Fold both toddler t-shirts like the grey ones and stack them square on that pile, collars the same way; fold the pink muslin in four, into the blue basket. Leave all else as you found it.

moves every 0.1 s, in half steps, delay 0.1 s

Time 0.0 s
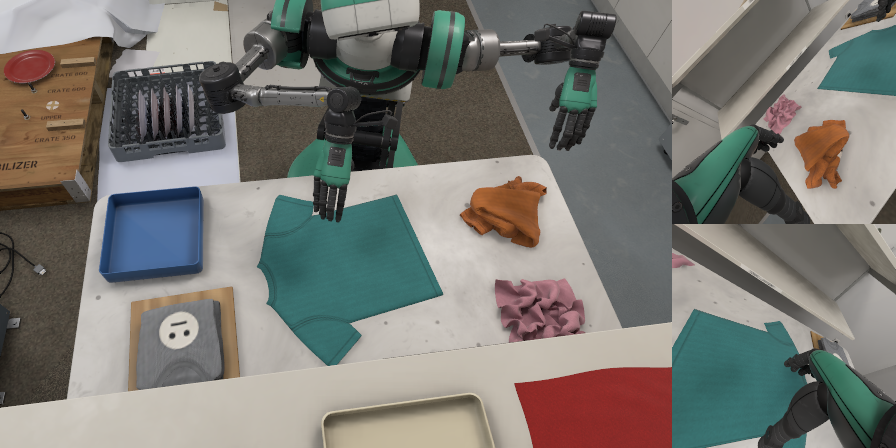C558 R509739413500600501482501402096t515488623i521606624m504606625r487607622l472604602e440715475 L633717451499600500517500598096t515512623i521394624m504394625r487393622l472396602e653727532

hold
R493496499t500506501i500494501m500494500r500494500l500496502
R484492494500502500500t500511501i500489501m500488500r500488500l500491504
R468486489500506500500t500511501i500488501m500488500r500488500
R451482481500508500500t500512500i500488500m500488500r500488500
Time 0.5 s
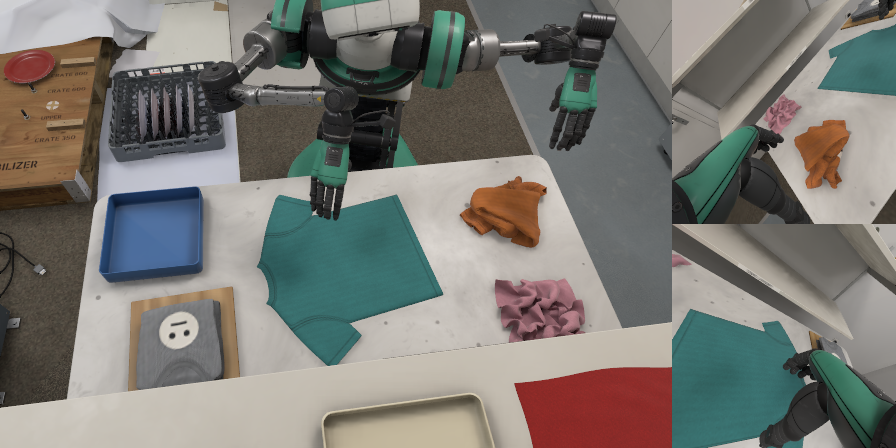C558 R507738412500600501481501402087t515496624i521597626m504598625r488598622l472598605e439715475 L633717450499600500517500598096t515512623i521394624m504394625r487393622l472396602e653727532

R435476475500508500500t500512500i500489500m500488500r500489500l501495503
R427472473500510500500t500509501i500496500m500498500r500494500l501494503
R423470472498512501500t500502500m500499500r500499500l501492503
R423470472498512501500t500502500i500499500m500499500r500498500e479486517
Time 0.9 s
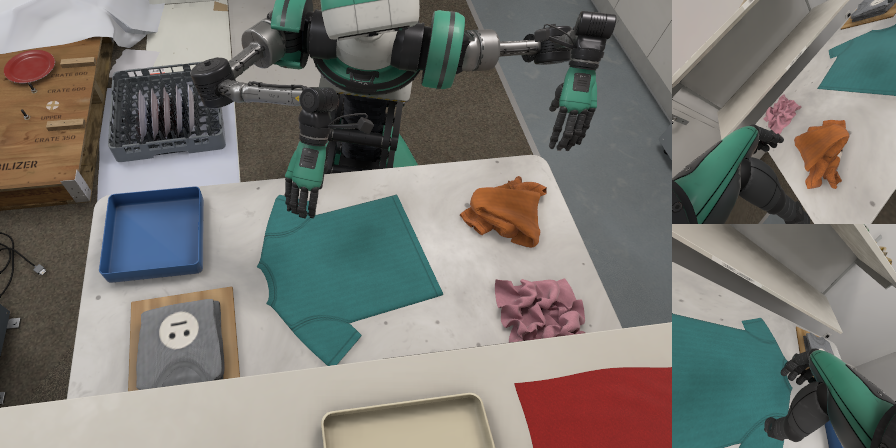C558 R492733407500600501474501403064t515508625i521587626m504588625r488587622l473592608e435714478 L633717450499600500517500598096t515512623i521394624m504394625r487393622l472396602e653727532

R424470470500510500500t500513499i500492500m500494500e483484515
R424470470500510500500t500501500i500498500m500498500e484488514
R422470471498512501500t500505500i500497500m500497500e489488510
R422468471498512501500t500494500i500502500m500499500e493486508
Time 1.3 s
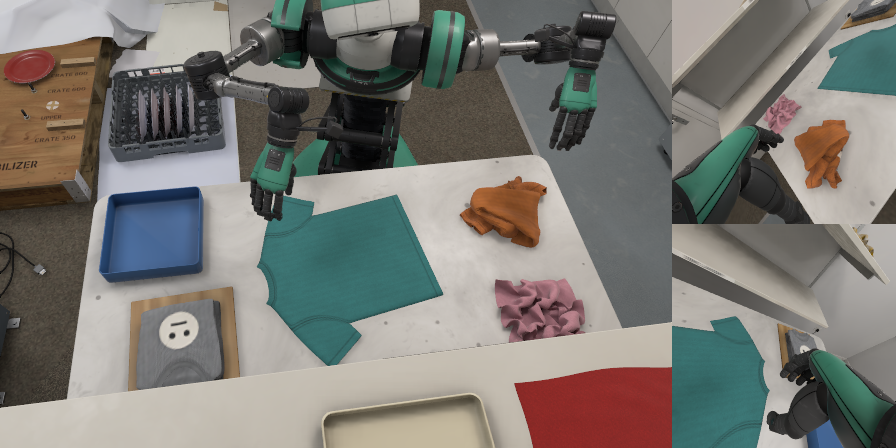C558 R476726400500600501466501406055t515514625i521583626m504585625r488585622l473587610e431711481 L633717451499600500517500599096t515512623i521394624m504394625r487393622l472396602e653727532

R423470472500510500500m500499500e496486506
R425470472500510500500
R427472473498512501500
R435476475498510501500
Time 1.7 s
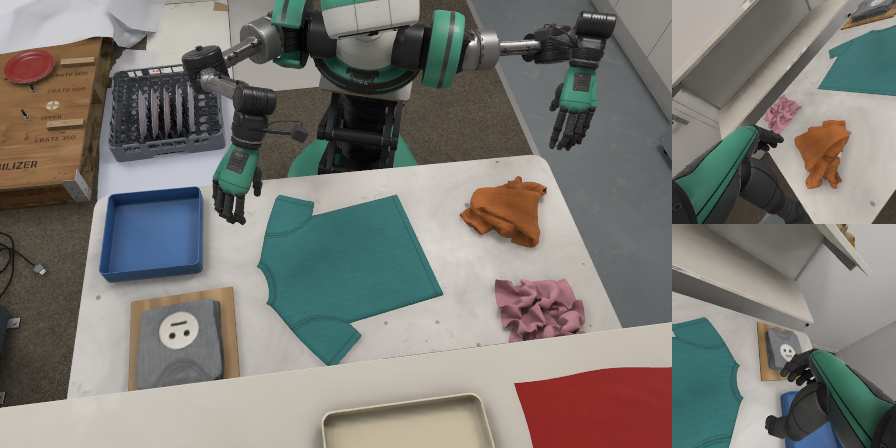C558 R459720393501600501459501409059t515510624i521584626m504584625r488585622l473587610e430708482 L633717451499600500517501598096t515512623i521394624m504394625r487393622l472396602e653727532

R449480480498508501500
R465486488
R481492493 L501498502
R492496497498502501500
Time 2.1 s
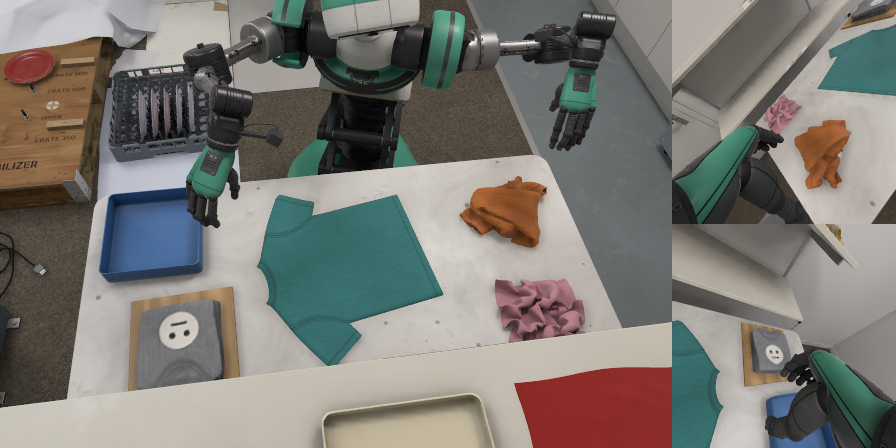C558 R449717389500600500454500411060t515510624i521584626m504584625r488585622l473587610e431706482 L633717450499600500517500599096t515512623i521394624m504394625r487393622l472396602e653727532

hold
hold
hold
B501497505
B504489516
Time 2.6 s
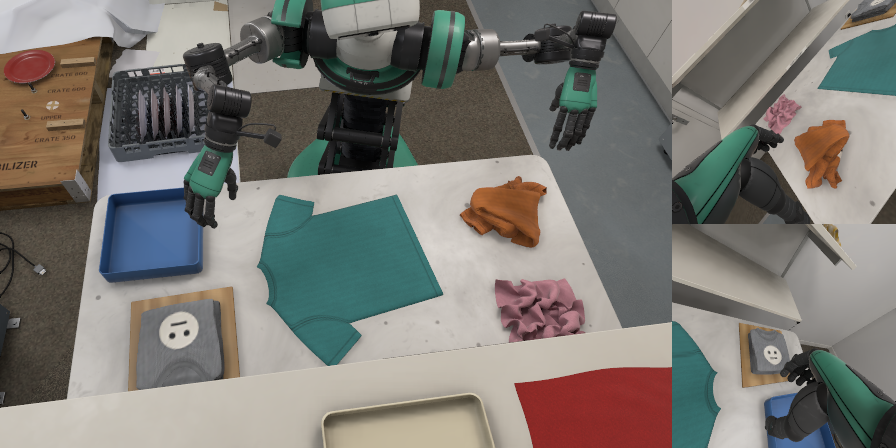C558 R448716389500600500454500411060t515510624i521584626m504584625r488585622l473587610e431706482 L633717451499600500517500598096t515512623i521394624m504394625r487393622l472396602e653727532

B508479532
B512470546
B516462557
B518457565
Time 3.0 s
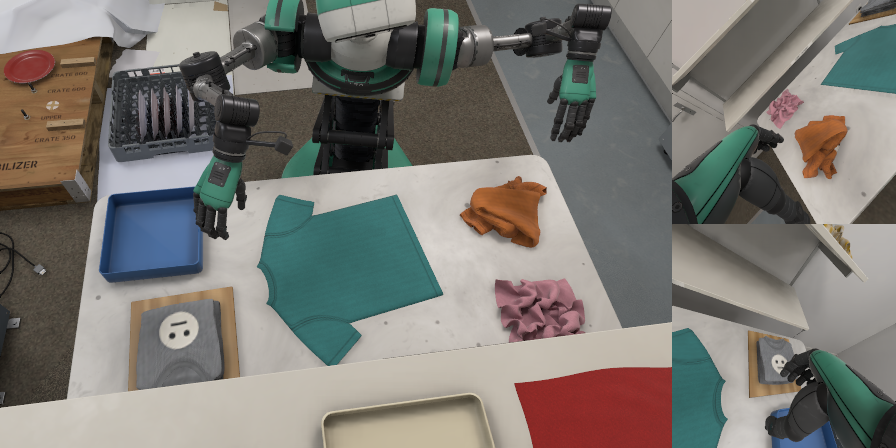C558 R456716380500600499462499408060t515510624i521584626m504584625r488585622l473587610e430706471 L634717458499600500508500600096t515512623i521394624m504394625r487393622l472396602e647727541

B519455570
R500498500 B519456570
B518459565
B515464556
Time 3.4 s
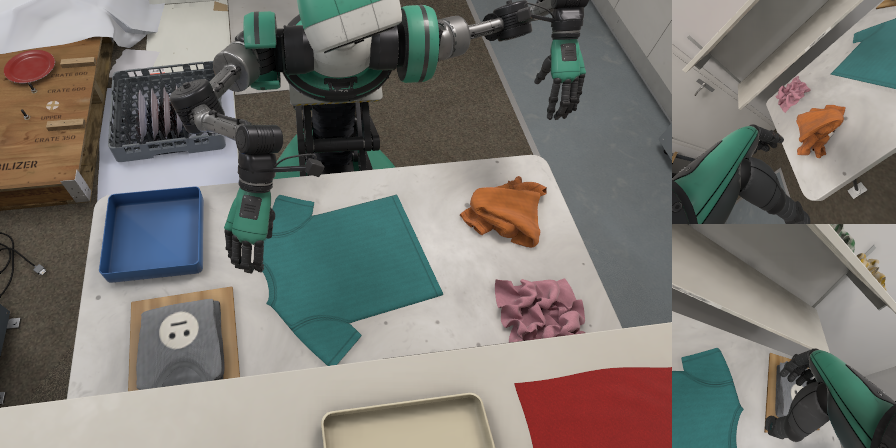C558 R473716363500600500481500402060t515510624i521584626m504584625r488585622l473587610e430706447 L632717476500600499488501599096t515512623i521394624m504394625r487393622l472396602e628727560

B511471544
B507481529
B503491514
hold
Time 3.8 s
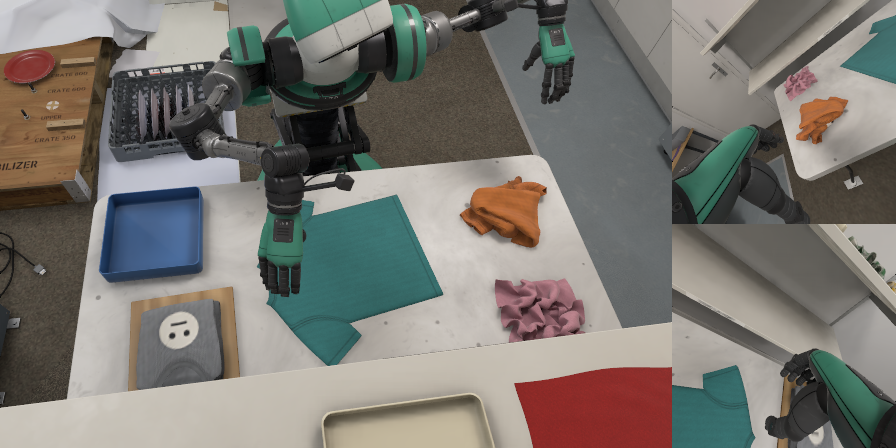C558 R487716353500600500495500400060t515510624i521584626m504584625r488585622l473587610e433706431 L629717486500600499475500597096t515512623i521394624m504394625r487393622l472396602e614727570

hold
hold
hold
hold
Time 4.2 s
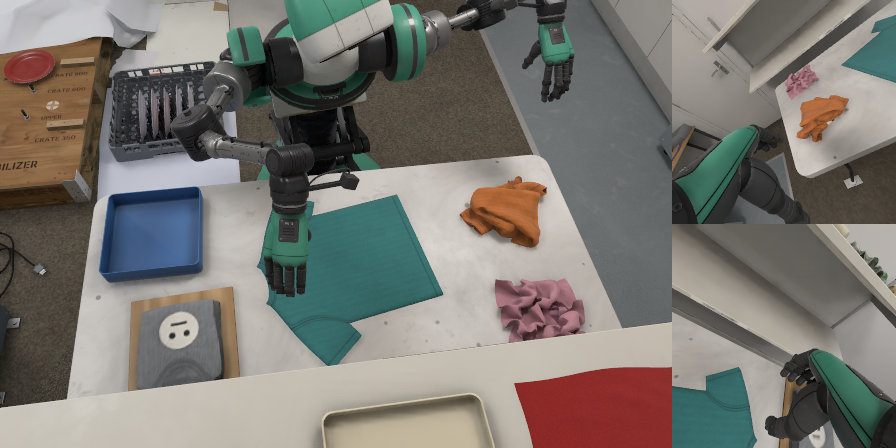C558 R489716354500600500495500400060t515510624i521584626m504584625r488585622l473587610e434706431 L630717487500600499474501597096t515512623i521394624m504394625r487393622l472396602e614727570

hold
hold
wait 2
L498502501499498503500
L498504501500496504500
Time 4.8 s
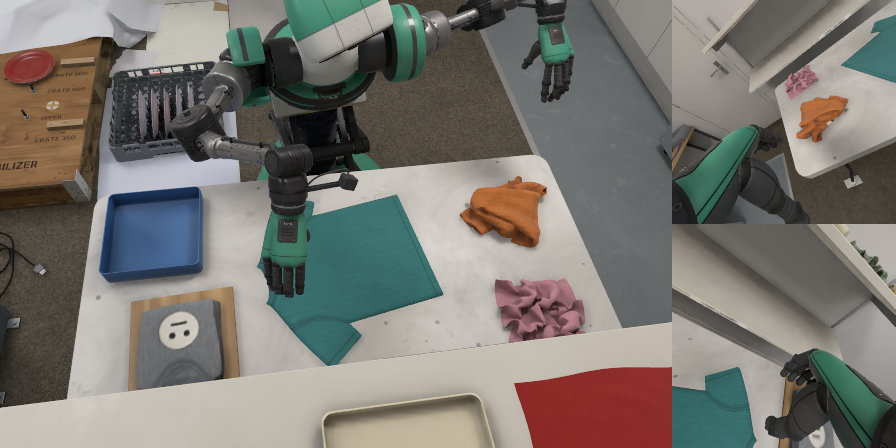C558 R488716353500600500495500400060t515510624i521584626m504584625r488585622l473587610e433706431 L629717487500600499474500597096t515512623i521394624m504394625r487393622l472396602e614727570

L496506500499496507500e501510497
L496508500499496507500e504518494
L495510498498494510500e502518495
L493510499499494512500e501514497
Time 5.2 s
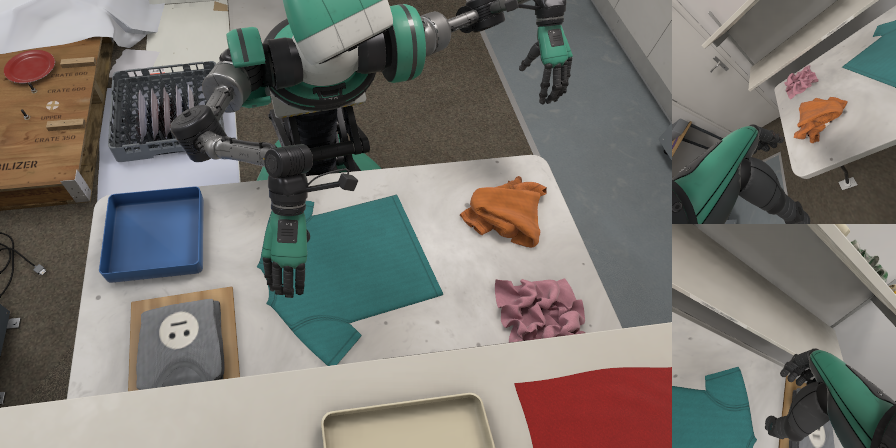C558 R488717353500600500495500400060t515510624i521584626m504584625r488585622l473587610e434706431 L629719487495600499471500596096t515512623i521394624m504394625r487393622l472396602e614729570

L490516498500492513500e504522494
L488514494498492514500e502522495
Re502500499 L486514493498492514500e501524493
L484516494499492516500e503530488
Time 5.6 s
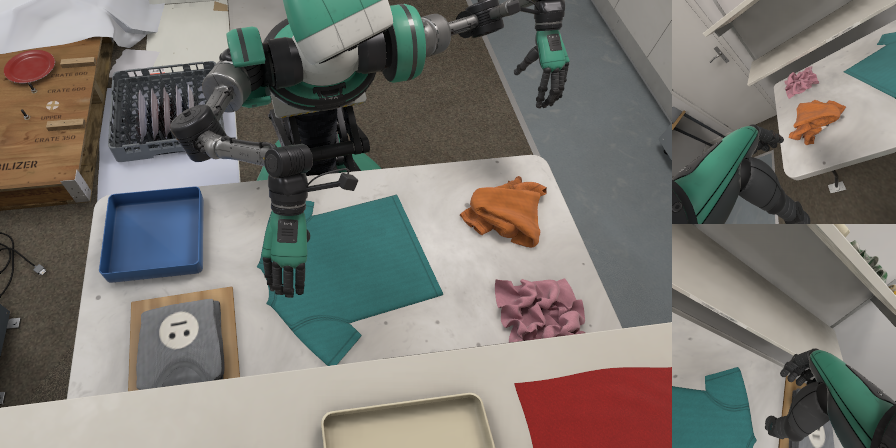C558 R488716353500600500495500400060t515510624i521584626m504584625r488585622l473587610e434706431 L626721486485599497466498594096t515512623i521394624m504394625r487393622l472396602e614733569

L482514491498490519500e502528486
L481518487499490521500e503530483
L477514484499492521500e504528480
L473518484500492522500e504534476
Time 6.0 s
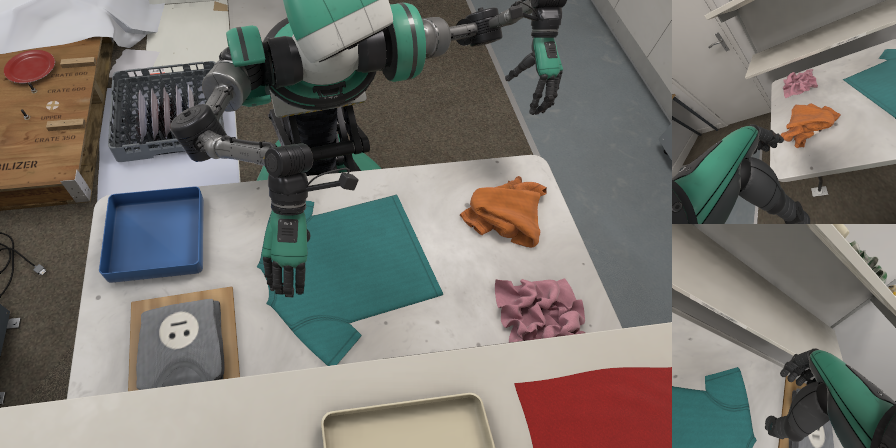C558 R488715354500600499495499400060t515510624i521584626m504584625r488585622l473587610e434705431 L622725484472596493460495592096t515512623i521394624m504394625r487393622l472396602e615739566

L470512479500492522500e505528473
L467512478501492521500e505528469
L462510476501494521500e506532462
L459506473501494521500e506528462
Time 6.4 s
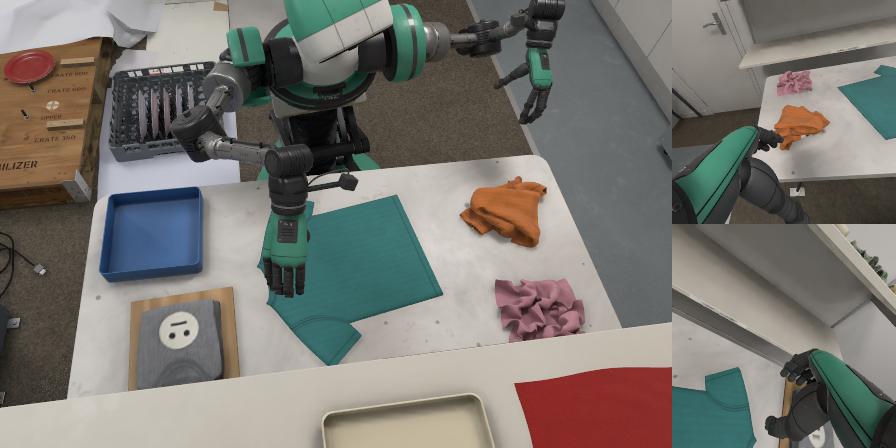C558 R488716353500600500495500400060t515510624i521584626m504584625r488585622l473587610e434706431 L615728479457590491456488589096t515512623i521394624m504394625r487393622l472396602e616746560

L458504471503494521500e506526457
L455500470502496519500e506522453
L451498472504498518500e507520450
L447498472506500517500e506518448
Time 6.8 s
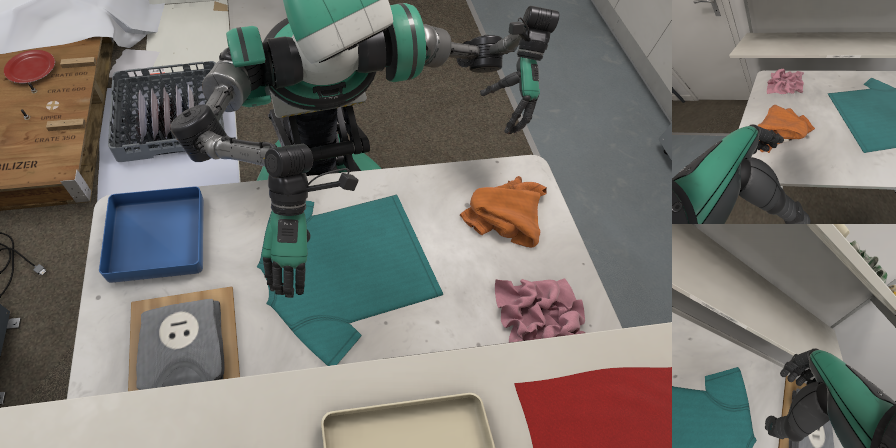C558 R488716353500600499495499400060t515510624i521584626m504584625r488585622l473587610e434706431 L605729473444583491455480587096t515512623i521394624m504394625r487393622l472396602e617751550

L444494471505500515500e507514444
L443492474507502514500e506510442
L441490475507504514500e504508438
L441488473507504510500e503502437
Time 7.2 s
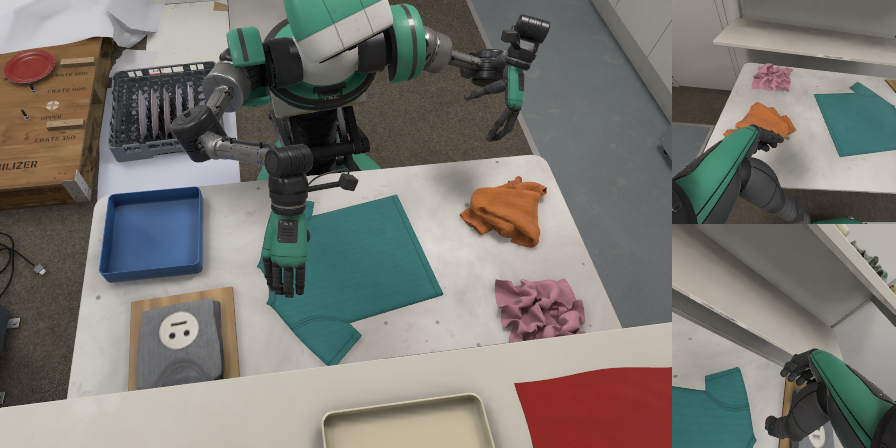C558 R488716353500600500495500400060t515510624i521584626m504584625r488585622l473587610e434706431 L593728466435576495459470586096t515512623i521394624m504394625r487393622l472396602e619754538

L442488470506504508500e501498433
L446488461504506509500e499496432
L455492446503508507500e495494429
L461494432500510504500e491492429
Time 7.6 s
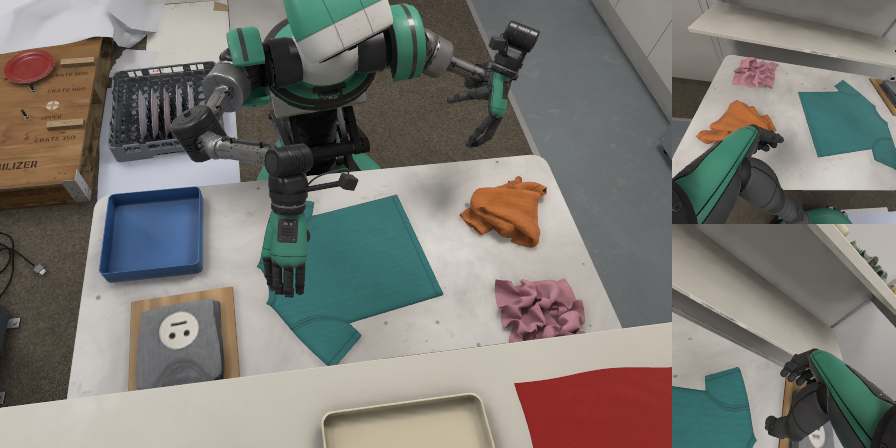C558 R488716353500600500495500400060t515510624i521584626m504584625r488585622l473587610e434706431 L580725459430571501465463586096t515512623i521394624m504394625r487393622l472396602e620753524

L466498419497510504500e489492430
L467504407496508502500e486490434
L469512402495508498500e484486434
L467514403495508494500e482482440
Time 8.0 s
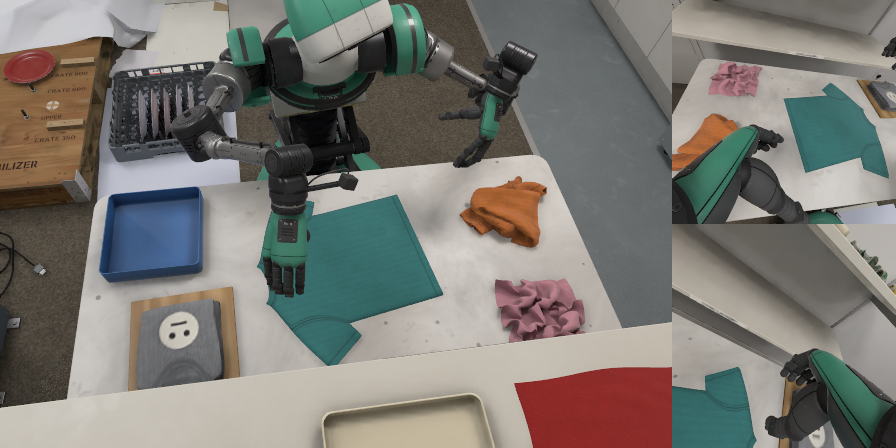C558 R488716353500600500495500400060t515510624i521584626m504584625r488585622l473587610e434706431 L573725442429570507472462588096t515512623i521394624m504394625r487393622l472396602e618751508

L464520406495506489500e482478442
L463522409493506486500e481474447
L466526414494506483500e483472450
L470526419494504478500e483468455
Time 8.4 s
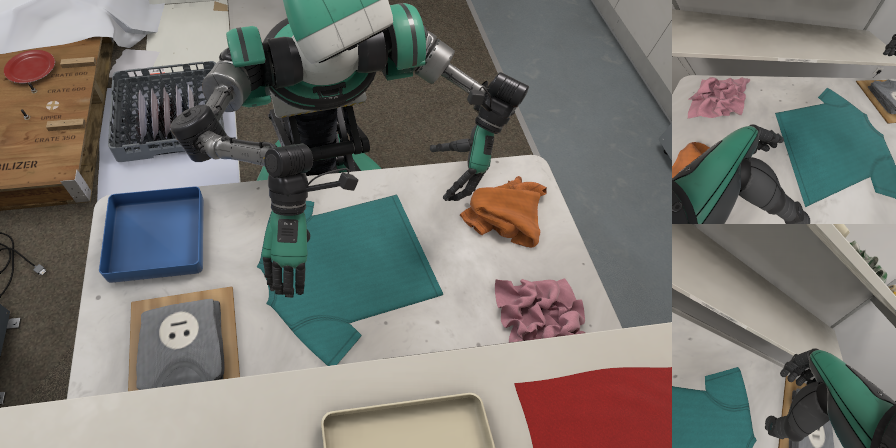C558 R488716353500600499495500400060t515510624i521584626m504584625r488585622l473587610e434706431 L565729422435575510475467591096t515512623i521394624m504394625r487393622l472396602e614745495

L473528424492504475500e480466458
L476526432492504473500e480464463
L483524437492502473500e482464467
L490524443492502473500e484464470
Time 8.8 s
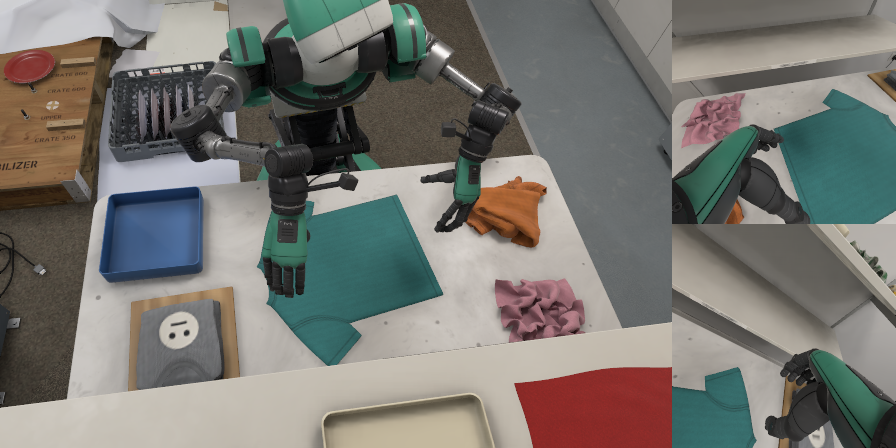C558 R488716353500600499495500400060t515510624i521584626m504584625r488585622l473587610e434706431 L560735405450586510474474593096t515512623i521394624m504394625r487393622l472396602e610737485

L497522446493502472500e484466475
L503516450493502470500e484466476
L505512455492502473500e484468481
L511510462492500475500e486472484
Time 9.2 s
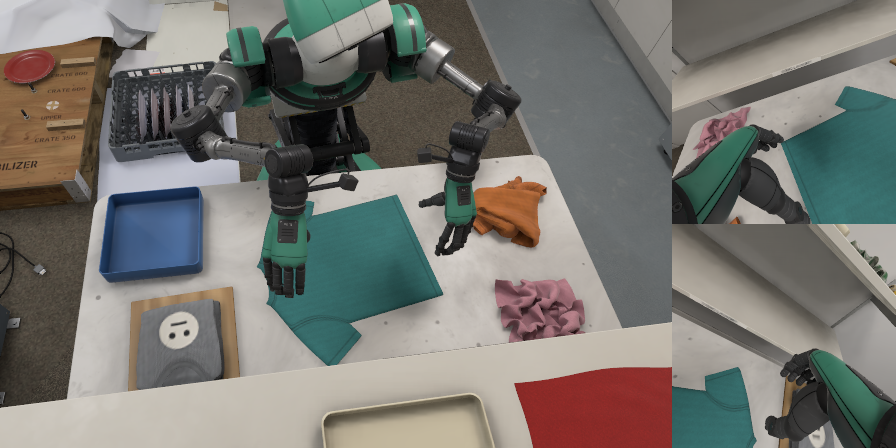C558 R488716353500600500495500400060t515510624i521584626m504584625r488585622l473587610e434706431 L560740393469595507471484594096t515512623i521394624m504394625r487393622l472396602e606729479

L511506466492500475500e488472488
L513506472493500477500e490476489
L512502474495502480500e491478491
L512500479497500484500e489482492
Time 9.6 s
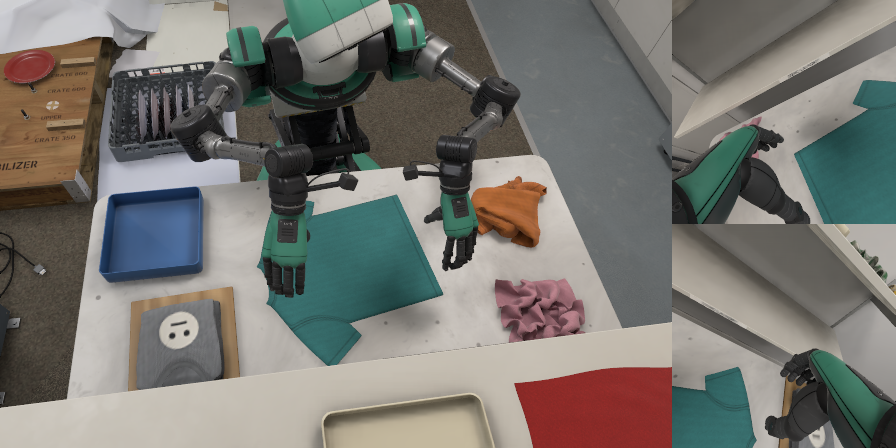C558 R488716353500600500495500400060t515510624i521584626m504584625r488585622l473587610e434706431 L563741385488599503469494595096t515512623i521394624m504394625r487393622l472396602e603723476

L512496483496500486500e493484494
L508496489495500489500e496488497
L506500493497500493500e496494497
L503498496498500496500
